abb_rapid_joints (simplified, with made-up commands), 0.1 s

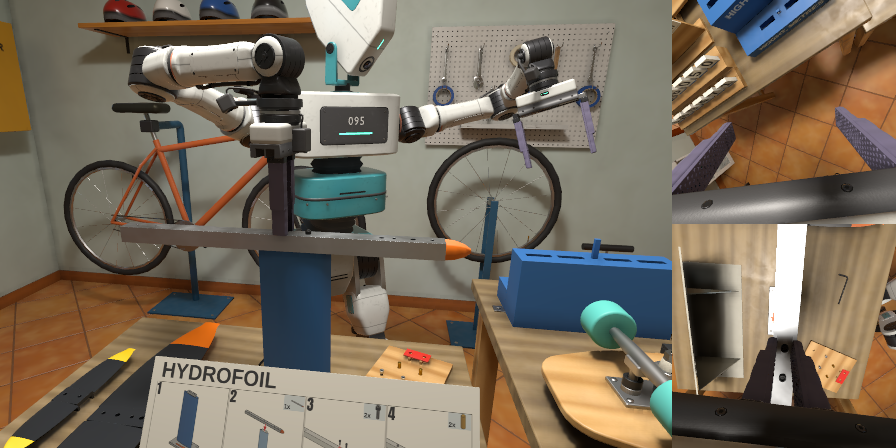R joints 124 53 -116 91 -70 91 164, 483 -327 400, 0 0 -100, -76 65 0, 18. L joints 125 72 -97 108 -87 99 -25, 457 392 480, 34 8 -94, -80 -50 -33, 128. Torso joints 377. Base. Camera 1102 -547 588, -86 44 -27, 46 89 1
T_ROB_R: MoveAbsJ [123.7,52.8,-116.4,90.9,-70.5,91.1,164.3], v10, fine, tool0;
T_ROB_R: g_MoveTo 17.8;
T_ROB_L: MoveAbsJ [125.4,72.4,-96.9,108.1,-86.7,98.6,-24.6], v10, fine, tool0;
T_ROB_L: g_MoveTo 128.0;
Set_torso [376.7];
Set_base [0.0,0.0,0.0];

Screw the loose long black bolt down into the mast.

T_ROB_R: MoveAbsJ [124.0,52.7,-116.2,90.8,-70.3,91.5,164.2], v20, fine, tool0;
T_ROB_R: g_MoveTo 23.8;
Set_base [0.1,0.0,0.0];
